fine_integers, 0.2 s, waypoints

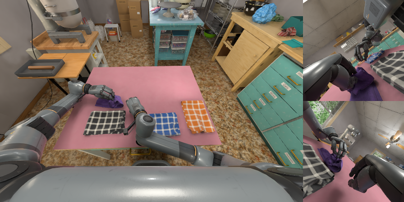R 451 121 183, 48 22 -85, 76 38 53, 6, tips 17 35 123, 25 58 125, 6 58 125, -14 59 121. L 522 264 167, -9 -67 -73, 6 73 -68, 1, tips 16 -41 122, 24 -58 125, 6 -60 125, -13 -52 121. Base. Head 0 54. Camera 123 0 696, 58 0 -81, 0 -100 0
45089,12116,18263,14581,23486,6561,646,1719,3544,12323,2453,5850,12481,560,5830,12455,-1362,5880,12127,52164,26426,16716,-1409,-28646,11233,136,1596,-4074,12177,2443,-5768,12529,560,-5954,12535,-1303,-5225,12143,0,0,0,-8,9485

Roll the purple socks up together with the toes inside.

45058,12112,18286,14581,23483,6560,658,1727,3531,12324,2423,5782,12511,560,5848,12463,-1400,5896,12130,52537,25303,16725,-549,-28733,11718,0,2139,-6895,10763,2243,-3468,11529,560,-4757,11993,-1303,-5025,12043,-5,4,0,-9,9456
